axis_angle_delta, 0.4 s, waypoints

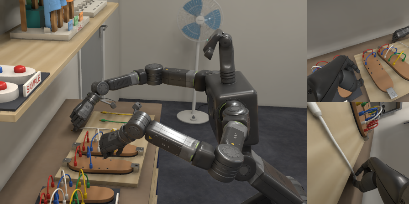R 719 -159 21, 55 -9 -83, 16 99 0, 5, tips 15 33 124, 16 60 125, 7 45 67, -10 41 59, -21 40 54. L 524 330 151, -7 -46 -88, -99 15 0, 9, tips 15 -29 124, 15 -64 126, 6 -43 74, -10 -40 66, -21 -39 59. Base. Camera 469 1746 911, -6 -93 -37, -100 5 3

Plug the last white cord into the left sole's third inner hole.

right position: 0.0 0.0 -0.3; rotation: -0.17 -0.98 0.00 3.0; gripper: 0.8; thumb: 0.0 -0.1 0.0; index: -0.1 0.2 0.0; middle: 0.0 0.0 0.2; ring: 0.0 0.0 0.2; little: 0.0 -0.2 0.3
left position: 0.0 0.0 0.0; gripper: 1.0; thumb: 0.0 0.0 0.0; index: 0.0 0.0 0.0; middle: 0.0 0.0 -0.1; ring: 0.0 0.0 0.0; little: 0.0 0.0 0.0
base: 0.0 0.0 0.0
